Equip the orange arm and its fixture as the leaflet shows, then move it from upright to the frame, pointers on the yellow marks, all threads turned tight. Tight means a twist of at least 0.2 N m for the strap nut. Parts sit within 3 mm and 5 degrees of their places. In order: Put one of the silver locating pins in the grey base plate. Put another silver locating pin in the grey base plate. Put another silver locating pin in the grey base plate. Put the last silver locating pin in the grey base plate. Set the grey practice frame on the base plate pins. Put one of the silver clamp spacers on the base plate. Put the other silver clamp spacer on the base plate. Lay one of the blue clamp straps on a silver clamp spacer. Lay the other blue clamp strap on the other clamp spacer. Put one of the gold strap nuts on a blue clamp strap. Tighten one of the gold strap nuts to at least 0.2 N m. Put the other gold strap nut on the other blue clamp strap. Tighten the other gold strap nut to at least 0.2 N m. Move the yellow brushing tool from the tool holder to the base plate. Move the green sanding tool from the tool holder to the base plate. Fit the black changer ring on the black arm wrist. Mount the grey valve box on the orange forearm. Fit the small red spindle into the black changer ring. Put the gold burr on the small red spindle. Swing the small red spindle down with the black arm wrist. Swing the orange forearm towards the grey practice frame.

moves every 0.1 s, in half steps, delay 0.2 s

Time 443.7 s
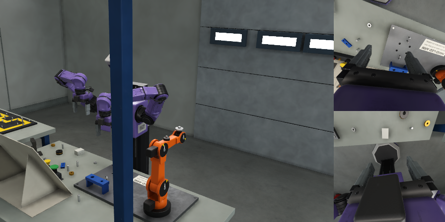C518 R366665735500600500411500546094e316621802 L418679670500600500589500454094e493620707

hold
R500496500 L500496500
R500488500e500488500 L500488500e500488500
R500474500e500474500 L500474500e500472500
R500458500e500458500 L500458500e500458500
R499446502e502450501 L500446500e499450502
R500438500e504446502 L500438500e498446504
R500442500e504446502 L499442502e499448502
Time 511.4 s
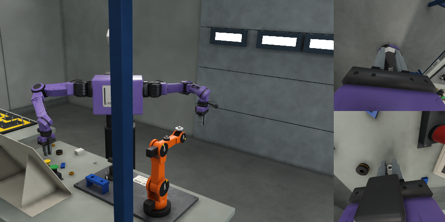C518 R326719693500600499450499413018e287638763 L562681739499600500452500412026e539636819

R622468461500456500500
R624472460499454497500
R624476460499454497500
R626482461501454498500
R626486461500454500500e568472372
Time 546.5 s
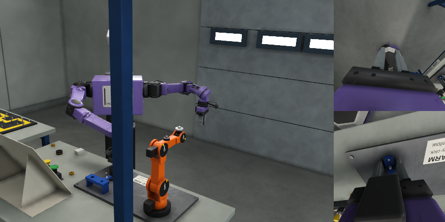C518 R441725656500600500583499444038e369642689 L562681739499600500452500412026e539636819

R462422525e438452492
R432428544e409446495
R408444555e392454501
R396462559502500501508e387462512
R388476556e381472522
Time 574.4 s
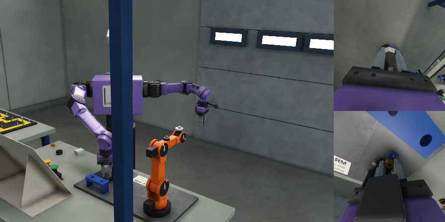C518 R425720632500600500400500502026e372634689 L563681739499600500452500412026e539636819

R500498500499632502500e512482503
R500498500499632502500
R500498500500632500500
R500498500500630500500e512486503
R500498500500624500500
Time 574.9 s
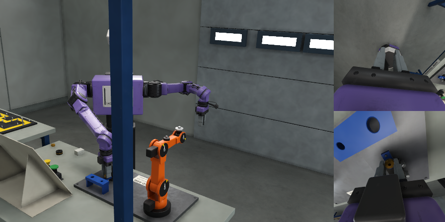C518 R425720632500600500442500581026e374631689 L562681739499600500452500412026e539636819

R500498500499586502500
hold
R500498500500510500500
hold
hold
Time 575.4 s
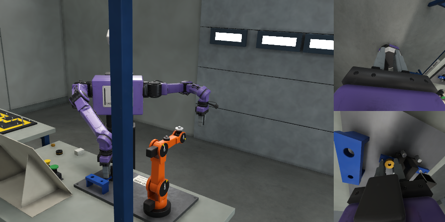C518 R425720632500600500507500600026e377628690 L563681739499600500452500412026e539636819

R500498500500452500510
R500498500500404500500e486512497
R499498502500370500500
R497500501500364500500
R498502499500362500500e484518498 Le500498500
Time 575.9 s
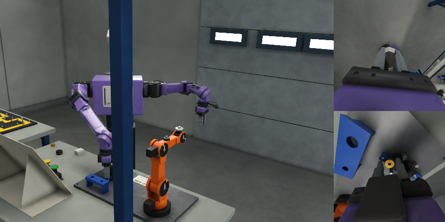C518 R426719632500600500472500596036e376629690 L563681739499600500452500412026e539636819

R498500499500362500500
R500500500500362500500
R500500500500362500500e486520498
R500500500500362500500
R500502500502362501500
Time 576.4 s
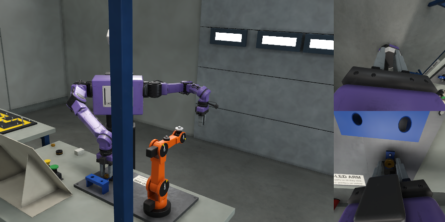C518 R425719632500600500401500510036e372633689 L563681739499600500452500412026e539635819

R498500499500362500500
R500500500500364500500e492520499
R500500500500362500500
R500500500500362500500
R500500500500362500500
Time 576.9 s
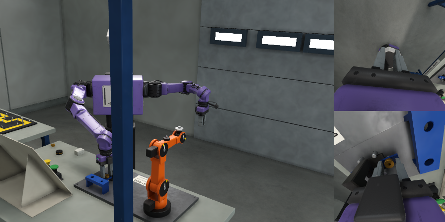C518 R425719632500600500435500424036e370636689 L563681739499600500452500412026e539635819

R499500502500364500500e491516501
R499500502500362500500
R500500500500362500500
R500500500500362500500e494516504
R500500500500370500500
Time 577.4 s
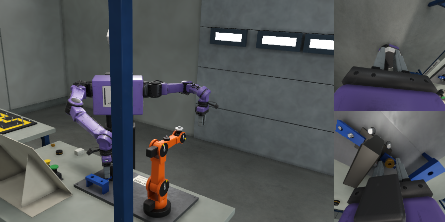C518 R425719632500600500546500411036e368640689 L562681739499600500452500412026e539635819

R500500500500410500500
R500500500500464500480
R500500500498532499500
R500500500498582499500
R500500500500612500500e503492499
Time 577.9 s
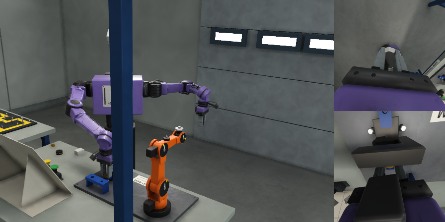C518 R425720632500600500588500452027e368643689 L563681739499600500452500412026e539635819

R500500500500622500500
R500500500500624500500
R498500499500624500500e503490499
R498500499500622500500
R498500499500622500500
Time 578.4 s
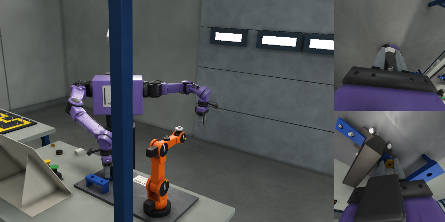C518 R425720632500600500511500401027e369639689 L562681739499600500452500412026e539635819

R498500499500622500500
R498500499500622500500e506484500
R498500499500622500500
R498498499500620500500e504488500
R499498502500602500500
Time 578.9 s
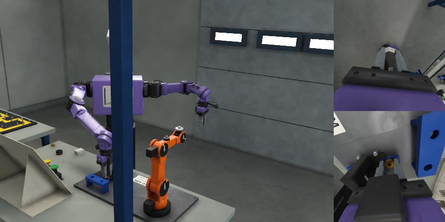C518 R425720632500600500432500427027e370637689 L563681739499600500452500412026e539635819

R499498502500584500500
R499498502500568500500
R499498502500564500500
R499498502500564500500e505498498
R499498502500564500500
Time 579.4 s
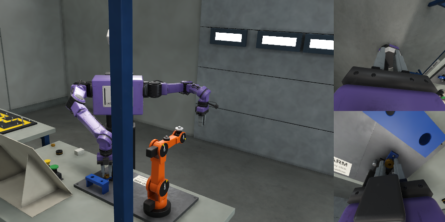C518 R425720632500600500400500495027e371634689 L563681739499600500452500412026e539635819

R499498502500564500500
R499498502500564500500
R499498502500564500500
R500498500500564500500
R498498499500564500500
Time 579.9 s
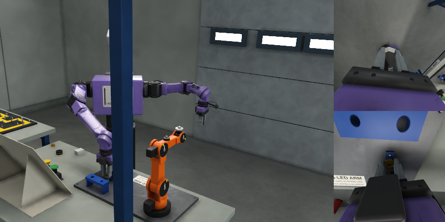C518 R425720632500600500410500544027e373632689 L563681739499600500452500412026e539635819

R498498499500562500500e504496500
R498498499500550500500
R498498499500536500500
R500500500500486500500
hold
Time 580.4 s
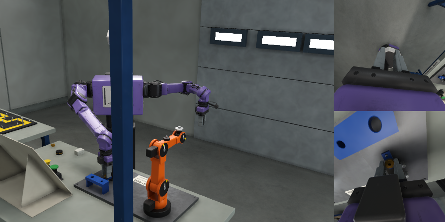C518 R425720632500600500435500576026e374631689 L563681739499600500452500412026e539636819

R500500500500478500500
hold
hold
R499500502500514500500
R499500502500526500500
R499500502500528500500
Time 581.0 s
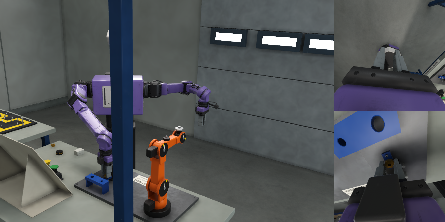C518 R425720632500600500428500569026e374631689 L563681739499600500452500412026e539635819

hold
hold
hold
hold
R500500500500502500514
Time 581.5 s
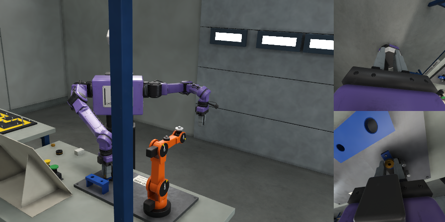C518 R425720632500600500437500578026e374630689 L563681739499600500452500412026e539635819

hold
hold
hold
R499484497
R498456495
R483428482
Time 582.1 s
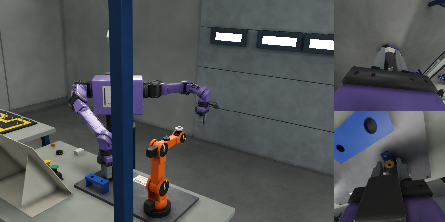C518 R425719632500600500438500578040e374630689 L562681739499600500452500412026e539635819

R462412465
R433424468e450460497
R405452495e414448499
R391482540e386438505
R392500573e378436517
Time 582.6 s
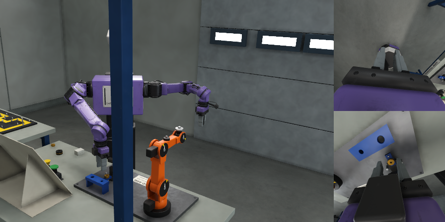C518 R415704627500600499438501578040e365620689 L563681739499600500452500412026e539635819

R405508595e385440528
R416514604e398450534
R429514599e415460534
R444512583e436472530
R464508557e459484520
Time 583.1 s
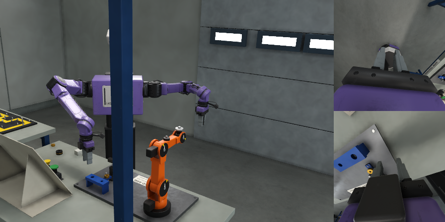C518 R396705644500600499438501578040e344609693 L562681739499600500452500412026e539635819

R483504530
R495502511
hold
hold
hold
